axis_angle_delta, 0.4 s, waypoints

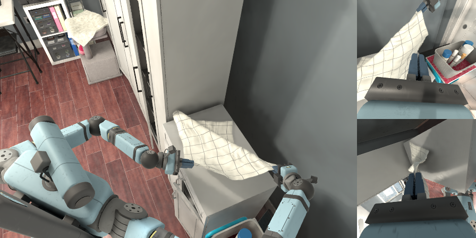R 486 -733 1168, 65 43 -62, -52 -34 -79, 2. L 371 -391 1158, 35 -92 -18, -93 -33 -17, 2. Camera -128 -565 2162, 55 25 -79, 40 -92 -1

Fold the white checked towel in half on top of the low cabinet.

right position: -0.9 -0.4 -0.2; rotation: -0.87 0.48 -0.12 0.5; gripper: 0.0
left position: 0.0 0.0 0.0; rotation: 0.27 -0.75 -0.61 0.1; gripper: 0.0
